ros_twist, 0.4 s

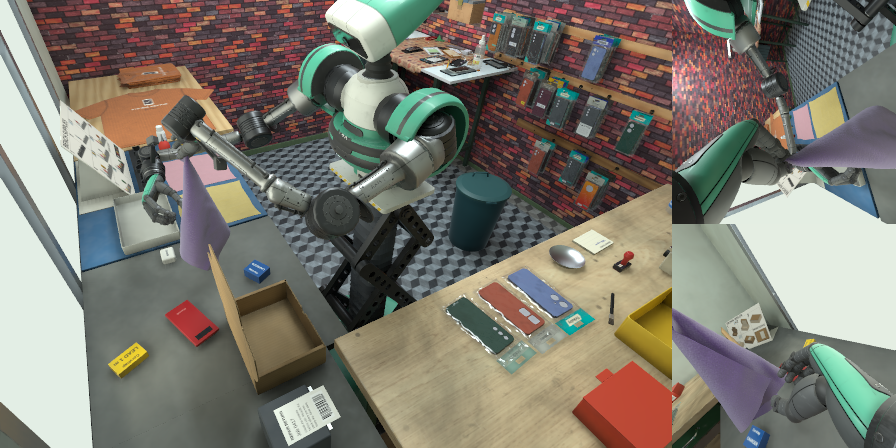R 530 -185 212, -49 79 -37, 85 53 0, 27, tips 15 26 125, 21 69 126, 4 68 125, -13 69 121, -27 71 109. L 487 -114 407, 43 -56 -71, 83 56 6, 0, tips 13 -41 125, 21 -50 125, 4 -50 125, -12 -47 122, -28 -49 109. Base. Camera 625 765 869, -42 -65 -63, -84 53 2

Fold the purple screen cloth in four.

right_twist: {linear: {x: -0.001, y: 0.029, z: 0.004}, angular: {x: 0.00, y: 0.00, z: 0.02}}
right_gripper: {position: 0.027}
right_thumb: {thumb_x: 0.000, thumb_y: 0.000, thumb_z: 0.000}
right_index: {index_x: 0.000, index_y: 0.000, index_z: 0.000}
right_middle: {middle_x: 0.000, middle_y: 0.000, middle_z: 0.000}
right_ring: {ring_x: 0.000, ring_y: 0.000, ring_z: 0.000}
right_little: {little_x: 0.000, little_y: 0.000, little_z: 0.000}
left_twist: {linear: {x: 0.000, y: 0.000, z: 0.000}, angular: {x: 0.00, y: 0.00, z: 0.00}}
left_gripper: {position: 0.000}
left_thumb: {thumb_x: 0.000, thumb_y: 0.000, thumb_z: 0.000}
left_index: {index_x: 0.000, index_y: 0.000, index_z: 0.000}
left_middle: {middle_x: 0.000, middle_y: 0.000, middle_z: 0.000}
left_ring: {ring_x: 0.000, ring_y: 0.000, ring_z: 0.000}
left_little: {little_x: 0.000, little_y: 0.000, little_z: 0.000}
cmd_vel: {linear: {x: 0.000, y: 0.000}, angular: {z: 0.000}}
